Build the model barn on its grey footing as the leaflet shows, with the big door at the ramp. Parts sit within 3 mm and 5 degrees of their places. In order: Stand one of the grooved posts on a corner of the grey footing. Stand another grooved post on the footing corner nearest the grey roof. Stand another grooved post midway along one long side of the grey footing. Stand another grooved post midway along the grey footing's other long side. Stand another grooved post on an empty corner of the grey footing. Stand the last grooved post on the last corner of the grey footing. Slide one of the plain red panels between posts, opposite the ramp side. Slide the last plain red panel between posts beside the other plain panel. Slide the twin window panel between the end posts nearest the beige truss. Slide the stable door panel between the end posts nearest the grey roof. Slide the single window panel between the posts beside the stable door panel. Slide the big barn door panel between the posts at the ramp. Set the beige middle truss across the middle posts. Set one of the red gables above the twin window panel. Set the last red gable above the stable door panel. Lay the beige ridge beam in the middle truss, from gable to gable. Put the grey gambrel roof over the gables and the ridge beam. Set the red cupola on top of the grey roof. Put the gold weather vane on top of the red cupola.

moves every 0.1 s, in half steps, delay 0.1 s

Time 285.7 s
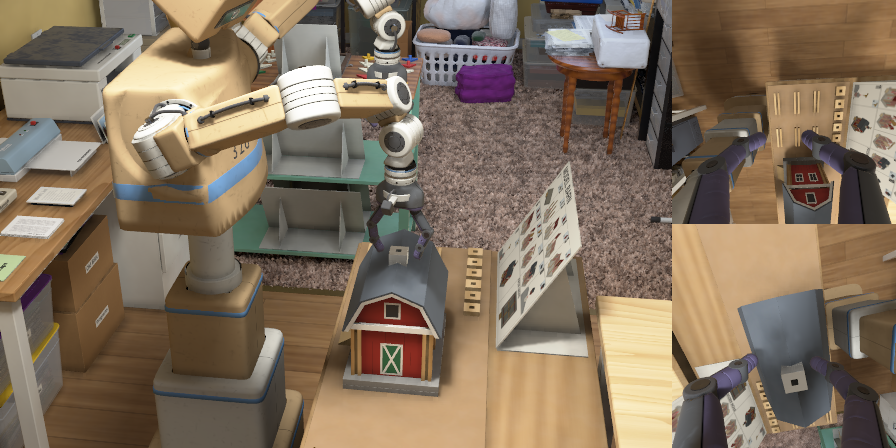C527 R528721654500600501408499539060t500462646i500538647e487632621 L526704778500600500599500484040t500528646i500472646e491622817

R491506474500512500500
R479512450500522500500
R473518429500530500500
R472522419500536500500
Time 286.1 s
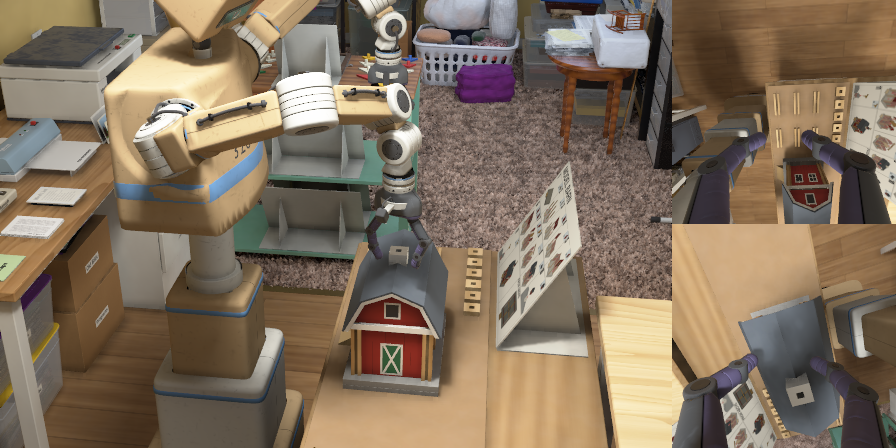C527 R525724645500600501415499552060t500462646i500538647e485634612 L527705778500600500599500484040t500528646i500472646e491623817

R472524419500538500500
R472528419500538500500
R472534419499536502500
R471540421499536502500
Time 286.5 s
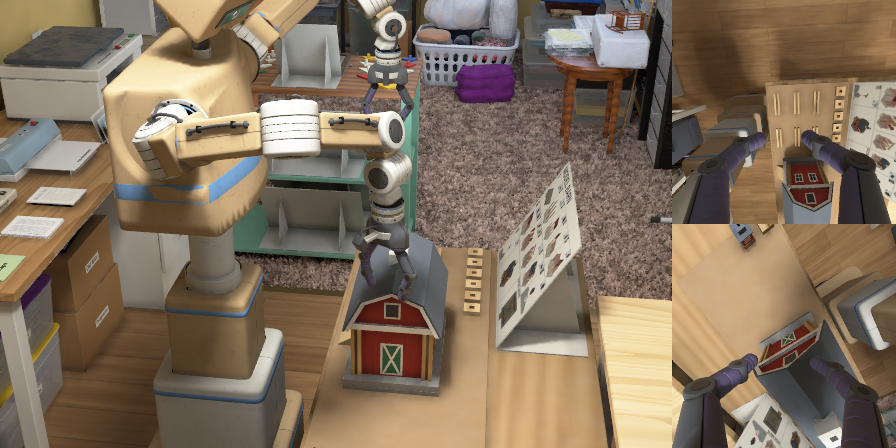C527 R521730629500600501431499572060t500462646i500538647e480638601 L527705778500600500599500484040t500528646i500472646e491623817

R472550419500538500500e471530452
R471556421500536500500
R472558419500538500500
R474558419500538500500e469554457
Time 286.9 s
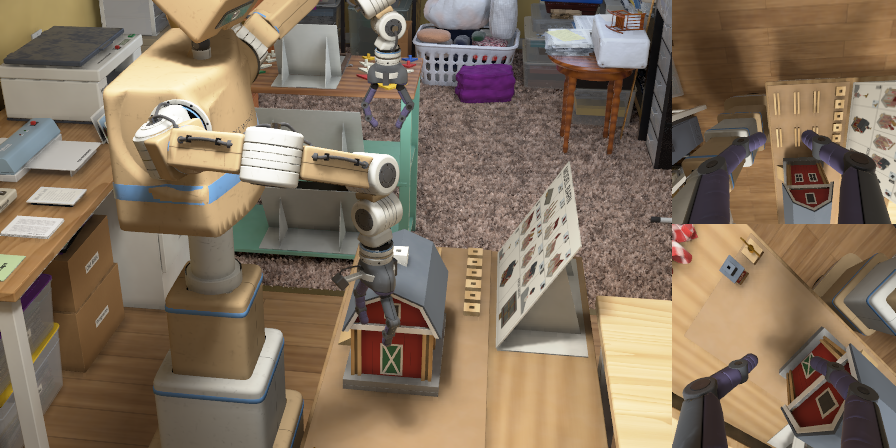C527 R514743609499600502457498590060t500462646i500538647e471647587 L527705777500600500599500484040t500528646i500472646e491623817

R473558421498536499500
R473558421498536499500
R471560421500538500500
R473558421501538498500
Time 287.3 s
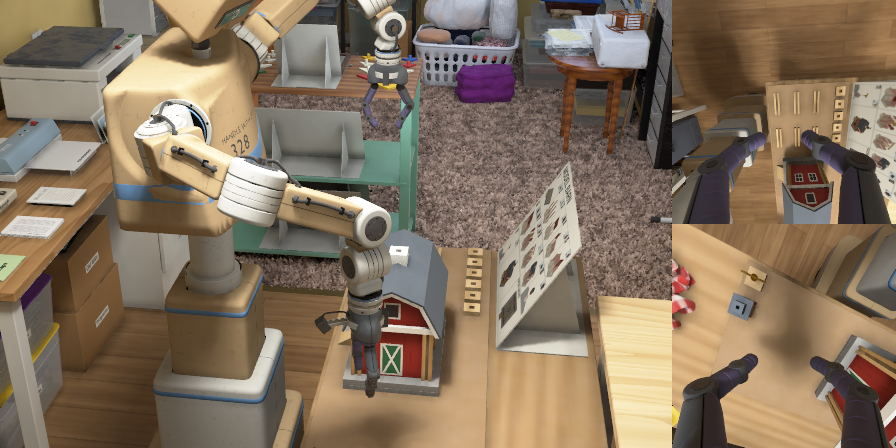C527 R509755594499600502480498598060t500462646i500538647e466655581 L527705777500600500599500484040t500528646i500472646e491623817

R473558421499538498500e474548482
R474556426498534499500
R478544441500528500500
R483530458499520498500
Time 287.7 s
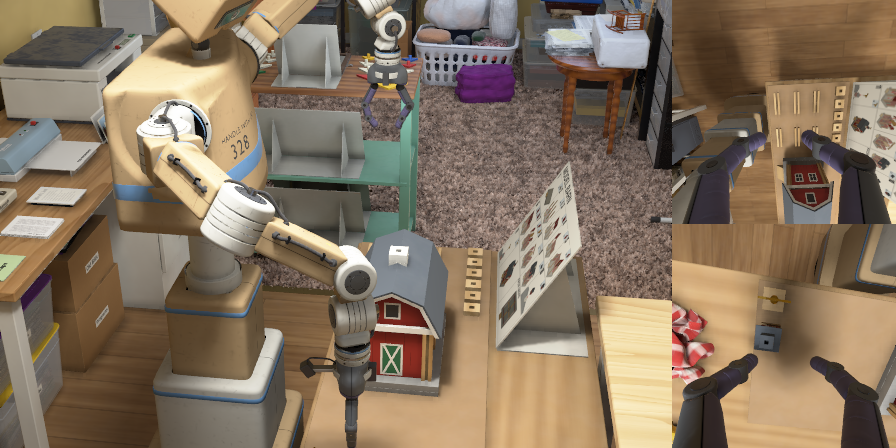C527 R504769575499600502509498600060t500462646i500538647e460666577 L527705777500600500599500484040t500528646i500472646e491623817

R490514478499512498500
hold
hold
hold
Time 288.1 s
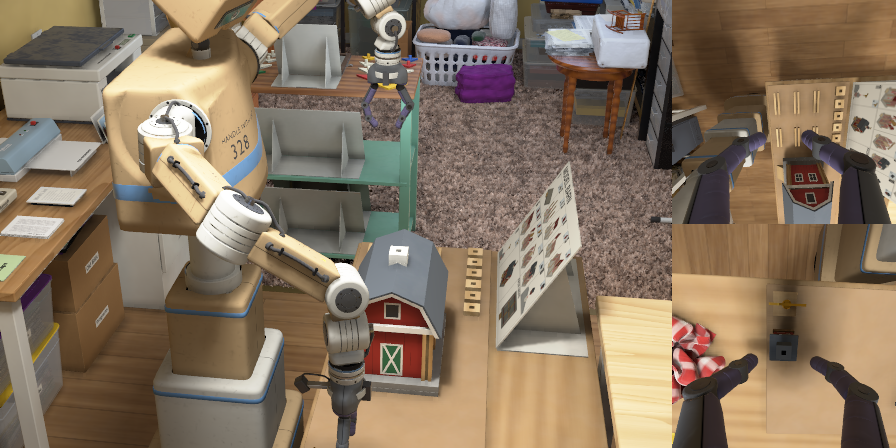C527 R502772572500600502515498599060t500462646i500538647e459668577 L527705777500600500599500484040t500528646i500472646e491623817

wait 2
R499496504
hold
R499496504
hold
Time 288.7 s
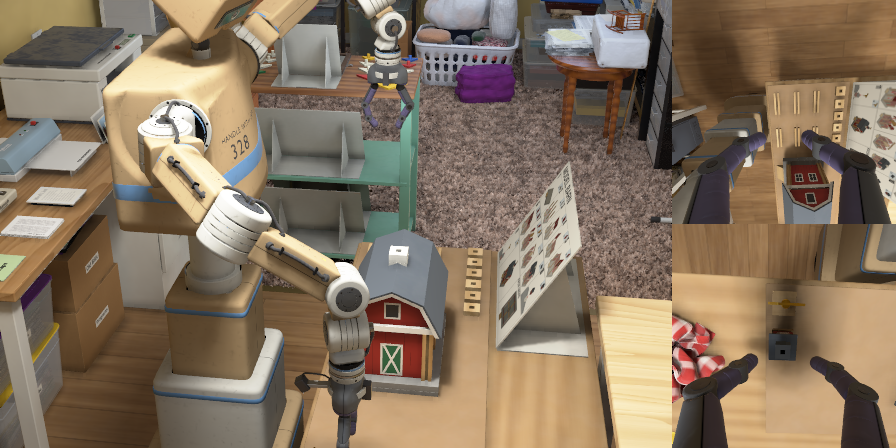C527 R503772573501600502515498599060t500462646i500538647e459668577 L527705777500600500599500484040t500528646i500472646e491623817

hold
R491512502499500502500t500505500i500495500
R487530500
R492538500t500505500i500495500
